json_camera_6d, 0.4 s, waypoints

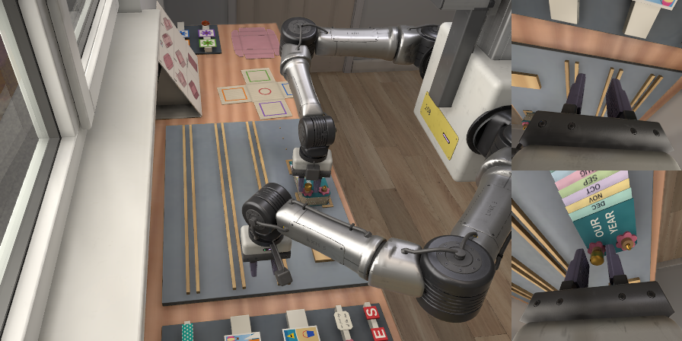R 139 36 1190, -3 75 66, 100 5 -1, 29. L 17 199 950, -3 75 66, -99 6 -11, 35. Base. Camera 894, 3 -75 -66
{"right": {"position": [0.139, 0.036, 1.190], "rotation": [0.038, -0.664, 0.747, 0.999, 0.050, -0.006], "gripper": 0.029}, "left": {"position": [0.017, 0.199, 0.950], "rotation": [0.125, 0.662, -0.739, -0.992, 0.062, -0.113], "gripper": 0.035}, "base": [0.000, 0.000, 0.000]}

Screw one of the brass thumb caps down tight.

{"right": {"position": [0.139, 0.037, 1.191], "rotation": [0.040, -0.664, 0.747, 0.999, 0.051, -0.007], "gripper": 0.012}, "left": {"position": [0.017, 0.199, 0.950], "rotation": [0.125, 0.662, -0.739, -0.992, 0.062, -0.113], "gripper": 0.035}, "base": [0.000, 0.000, 0.000]}
